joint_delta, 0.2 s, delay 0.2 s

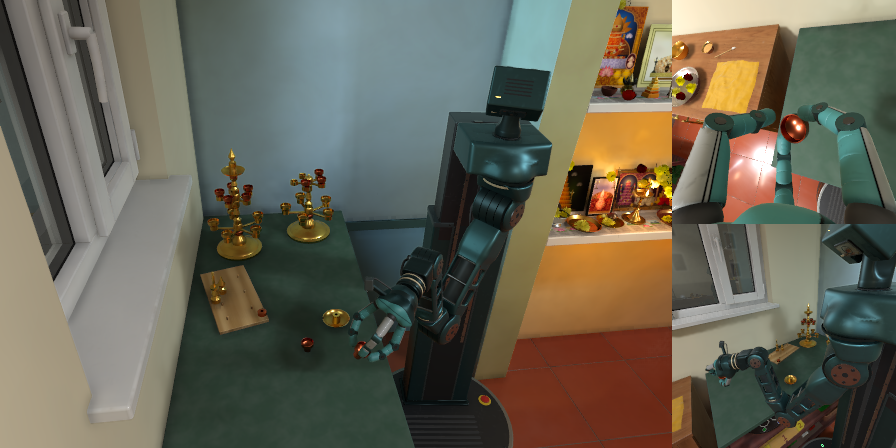R joints 50 25 140 18 -85 149, 418 -357 262, 40 -60 -69, -82 10 -56, 33, tips 0 -20 149, 24 14 152, -24 14 152. Torso joints 559. Base. Camera 1159 -454 1019, -86 3 -51, 2 100 3

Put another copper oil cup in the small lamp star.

R495500495495504499485t500500500i491495497m509495497 B421500500
